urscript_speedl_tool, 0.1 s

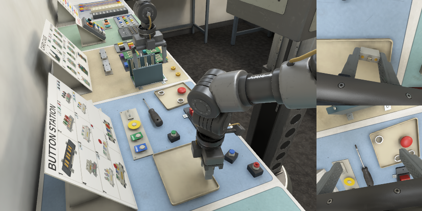R -67 446 848, 0 100 0, 95 0 31, 110. L 99 570 401, -1 100 0, 8 0 -100, 35. Base. Camera 617, -5 62 78, 100 8 0

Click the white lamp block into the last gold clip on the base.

speedl(in_tool([0.000, 0.000, 0.000, 0.00, 0.00, 0.00]), a=5) # right
rq_move(0) # right
speedl(in_tool([0.023, -0.236, -0.063, 0.01, -0.03, 1.73]), a=5) # left
rq_move(202) # left
set_base([0.000, 0.000, 0.00])
